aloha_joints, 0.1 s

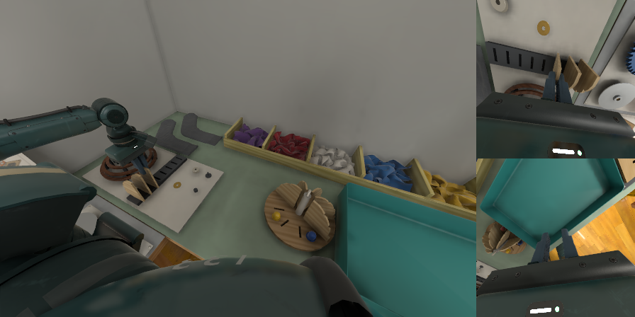R joints 145 74 -125 114 -69 102 -112, 360 -357 1101, -1 1 -100, -51 -86 0, 24. L joints 91 103 -96 116 87 -85 -77, 297 486 929, 0 0 -100, -100 0 0, 4. Torso joints 391. Base. Head 26 43. Camera 104 36 1324, 66 32 -68, 44 -90 0
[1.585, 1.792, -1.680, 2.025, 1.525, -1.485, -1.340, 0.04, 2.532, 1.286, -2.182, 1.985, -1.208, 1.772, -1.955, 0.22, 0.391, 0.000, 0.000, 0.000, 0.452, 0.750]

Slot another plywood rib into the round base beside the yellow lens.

[1.589, 1.794, -1.669, 2.027, 1.531, -1.499, -1.340, 0.00, 2.532, 1.286, -2.182, 1.985, -1.208, 1.772, -1.955, 0.22, 0.391, 0.000, 0.000, 0.000, 0.450, 0.747]
